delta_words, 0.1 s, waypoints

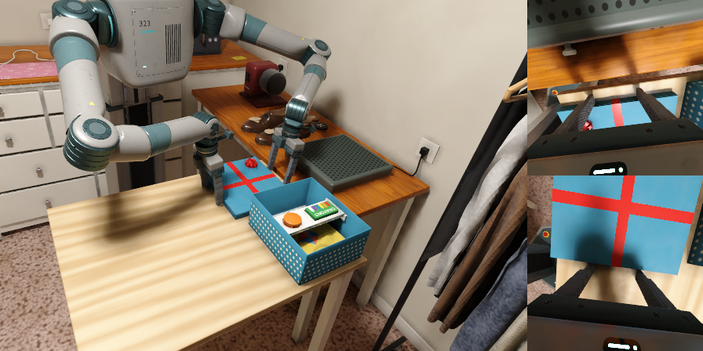R -86 746 977, 11 99 7, 53 0 -85, 98. L 144 745 1121, -12 99 -8, 53 0 -85, 99. Base. Camera 765, 7 56 83, 99 -12 0

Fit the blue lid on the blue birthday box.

R down 4 tipaway 1 tipright 2 L left 1 down 3 tipnear 1 tipleft 2 B500500500
